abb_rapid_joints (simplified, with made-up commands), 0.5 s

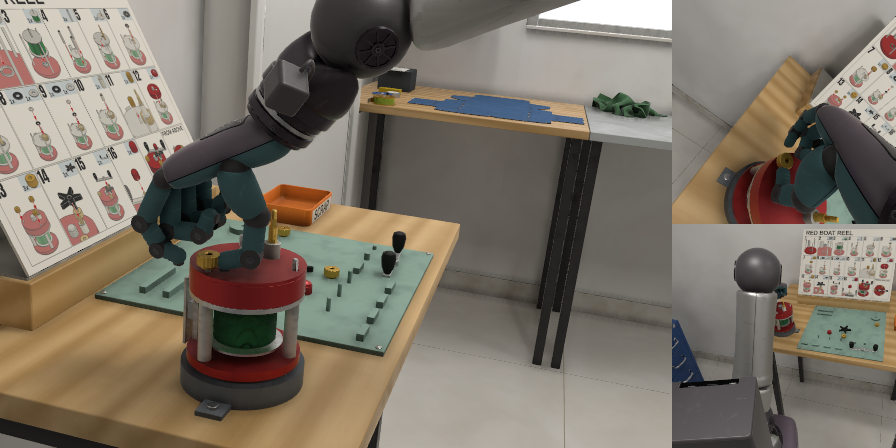R joints 24 26 27 90 -35 35 37, 634 -49 105, 0 0 -100, 96 -28 0, 14, tips 13 26 108, 17 66 108, 6 44 74, -10 40 66, -22 39 60. Torso joints 520. Base. Camera 587 555 339, -10 -95 -29, -99 8 8
MoveAbsJ [23.9,25.6,26.9,89.6,-35.1,34.7,36.7], v10, fine, tool0;
g_MoveTo 13.7;
Set_thumb [12.8,25.9,107.5];
Set_index [17.4,65.7,107.8];
Set_middle [6.5,43.5,74.1];
Set_ring [-9.9,40.4,65.8];
Set_little [-21.7,39.1,59.8];
Set_torso [520.1];
Set_base [0.0,0.0,0.0];

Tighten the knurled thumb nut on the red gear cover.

MoveAbsJ [26.9,22.0,27.4,94.5,-33.0,32.3,34.6], v40, fine, tool0;
g_MoveTo 10.3;
Set_thumb [17.6,28.7,106.3];
Set_index [17.4,65.8,107.6];
Set_middle [6.4,43.7,73.6];
Set_ring [-10.0,40.8,65.6];
Set_little [-21.5,39.1,59.8];
Set_base [0.5,0.4,0.1];
